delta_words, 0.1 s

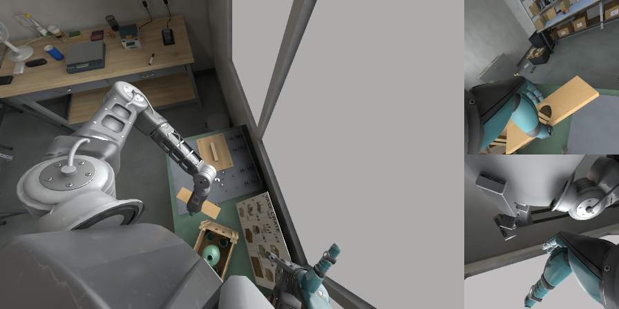R 181 307 -103, 33 -72 62, -31 -70 -65, 96, tips 15 -12 123, 21 106 124, 4 106 125, -13 107 122. L -165 782 53, 1 100 0, 47 0 88, 51, tips 15 -12 124, 24 -79 125, 6 -78 125, -10 -43 55. Base. Head 45 69. Camera 1013, 0 93 36, 100 0 0

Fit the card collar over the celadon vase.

R right 0t500500500i500500500m500500500r500500500 L right 10 up 6 near 42 ccw 17 close 15t501483498i500506499m499508498r500500500 E500500
